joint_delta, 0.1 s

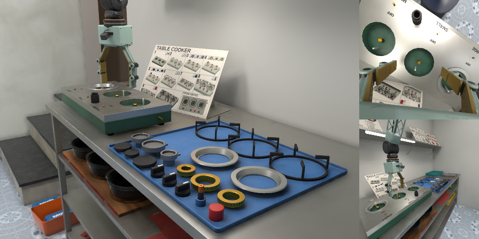R joints -9 42 104 2 34 -15, 786 126 129, 0 2 -100, -37 93 2, 153. Torso joints 148. Base. Camera 191 -1209 427, 54 79 -30, 83 -56 0

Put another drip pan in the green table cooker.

R538498508484495496500 B500500500
